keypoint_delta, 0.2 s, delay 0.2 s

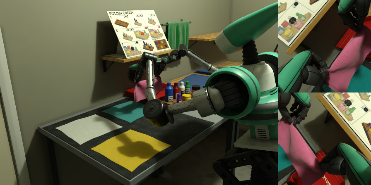R 100 376 1526, -22 95 21, -90 -28 33, 0, tips 15 43 125, 21 49 125, 6 51 127, -12 47 122, -28 49 109. L -25 377 1394, -22 95 22, 37 29 -88, 0, tips 15 -46 121, 20 -58 126, 4 -56 124, -12 -52 122, -28 -54 110. Base. Camera 1365, -1 30 95, 100 3 0

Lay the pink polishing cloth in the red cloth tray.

R502500501499500500499500500t504532485i498483492m499488494r500501500l500501500 L502500501498499500498499500t503482491i499516494m500505498l500500500 B500397500
